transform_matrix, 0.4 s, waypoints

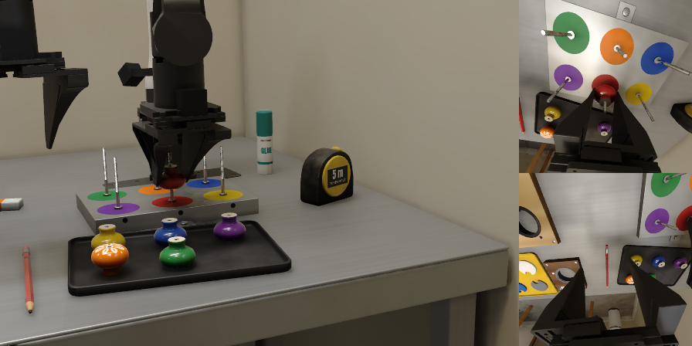R 268 44 118, 5 0 -100, -3 100 0, 75. L 242 228 54, -2 0 -100, 3 100 0, 34. Camera 1027 -63 247, -86 45 -23, 47 88 -2
right matrix: -0.998 -0.027 0.048 0.268 -0.027 1.000 0.004 0.044 -0.048 0.003 -0.999 0.118; gripper: 0.075
left matrix: -0.999 0.034 -0.019 0.242 0.034 0.999 -0.003 0.228 0.018 -0.004 -1.000 0.054; gripper: 0.034

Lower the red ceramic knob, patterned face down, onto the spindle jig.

right matrix: -0.998 -0.027 0.048 0.268 -0.027 1.000 0.004 0.045 -0.048 0.003 -0.999 0.118
left matrix: -0.999 0.036 -0.020 0.242 0.036 0.999 -0.004 0.228 0.020 -0.005 -1.000 0.039; gripper: 0.030
